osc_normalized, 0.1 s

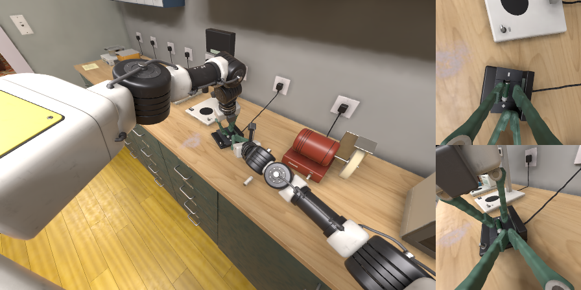R 782 135 42, 77 50 -40, 54 -84 0, 0. L 815 186 56, 30 7 -95, 66 -74 16, 21. Camera 197 26 566, 69 23 -69, 31 -95 0

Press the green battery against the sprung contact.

[0.000, 0.000, 0.000, 0.000, 0.000, 0.000, 1.00, 0.004, -0.006, -0.001, -0.078, 0.048, -0.010, 0.66]
